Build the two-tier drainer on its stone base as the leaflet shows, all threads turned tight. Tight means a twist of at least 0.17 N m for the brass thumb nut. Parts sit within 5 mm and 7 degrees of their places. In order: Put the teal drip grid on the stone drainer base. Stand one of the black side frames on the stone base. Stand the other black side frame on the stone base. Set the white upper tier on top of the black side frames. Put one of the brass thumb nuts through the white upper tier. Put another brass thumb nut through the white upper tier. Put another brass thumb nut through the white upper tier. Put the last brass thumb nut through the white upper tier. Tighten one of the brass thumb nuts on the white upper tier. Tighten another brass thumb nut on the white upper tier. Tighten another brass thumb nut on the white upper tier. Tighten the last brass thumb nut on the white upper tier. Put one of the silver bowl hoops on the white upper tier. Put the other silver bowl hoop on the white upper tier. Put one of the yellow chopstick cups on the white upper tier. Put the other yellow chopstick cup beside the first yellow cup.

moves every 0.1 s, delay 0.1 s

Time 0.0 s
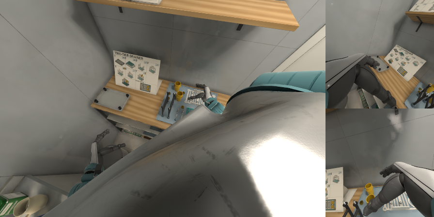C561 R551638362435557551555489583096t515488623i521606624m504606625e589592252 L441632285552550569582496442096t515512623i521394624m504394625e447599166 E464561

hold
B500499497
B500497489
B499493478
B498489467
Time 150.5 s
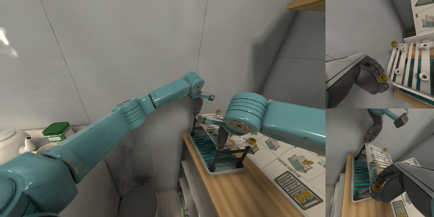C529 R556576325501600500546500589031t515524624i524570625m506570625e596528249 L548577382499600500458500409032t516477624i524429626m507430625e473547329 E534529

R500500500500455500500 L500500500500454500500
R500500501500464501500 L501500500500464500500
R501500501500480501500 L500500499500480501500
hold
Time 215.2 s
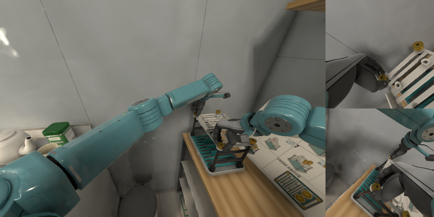C529 R557577324501600500481500598020t515527624i523562625m506562625e604532242 L548578382500600500507500400017t516470624i524437626m506438625e487544323 E534529

R499500500500536500500t501512497i499494498m500496498 L500500499500542500500i498510497m500509496
R500500500500549500500i499493498e476483519 L500500500500543500500
R500500501500556500500t503512497m500495498 L500500500500543500500m500509496
R500500501500558500500t504514496i499492498m500494498 L499500500500542500500
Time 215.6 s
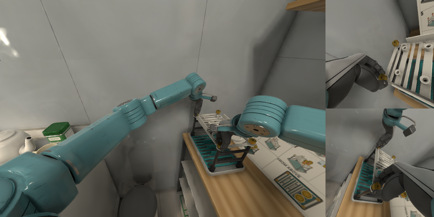C529 R557578324501600499537500593017t514529624i524562625m506562624e599527246 L548578382500600500448500414016t516469624i524438625m506439625e472547330 E534529

R500500500501557500500t504516496e457496528 L499500501499542500500
R500500499501553499500t504517495i499492498m499493498 L500500501500540500500
R500499499500534499500i498491497 L500500500500526500500
R500500500500513500500 Lt498483494
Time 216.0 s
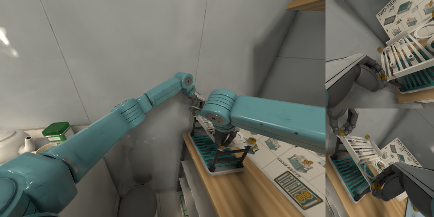C529 R557577324501600500592499540016t514530624i524562625m506561625e582525257 L548578382500600500410500456016t517469624i524438625m506439625e470548330 E534529

hold
R500500500500500500500
hold
Rt504515495i499492497m500495497 Lt499484495i499508497m500508497
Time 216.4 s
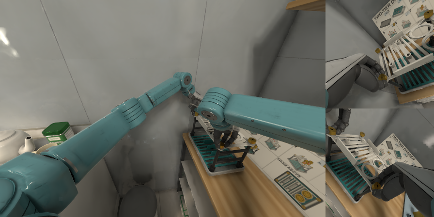C529 R557577324500600500594500535016t514530624i524562625m505561625e579526259 L548578381500600500408500460016t516469624i524438625m506439625e471547330 E534529

Rt502507498i499496499m500498499 Lt499493498i499504499m500504499
Rt500499500i500501500m500501500 Lt500501500i500499500m500499500
R500499500500498500500 L500499500500499500500t500501500
R500498500500496500500t500499500i500502500m500502500 L500498500500497500500t500501500i500498500m500498500
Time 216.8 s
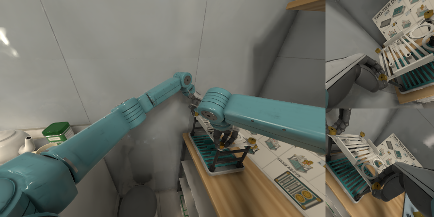C529 R557577324500600500593500536019t514528624i524563625m505562625e579526259 L548577381500600500409500460019t516471624i524437626m506437625e471547330 E534529

R500498500500490500500t500498500i500502500m500502500 L500498500500490500500t500502500i500498500m500498500
R500498500500483500500t500497500i500504500m500504500 L500498500500482500500t500503500i500496500m500496500
R500499500499470500500t500494500i500506500m500507500e525495485 L500500500500469500500t500506500i500494500m500494500e494499502
R500500500499456500500t501496500m501506500 L500501500500456500500t499504500
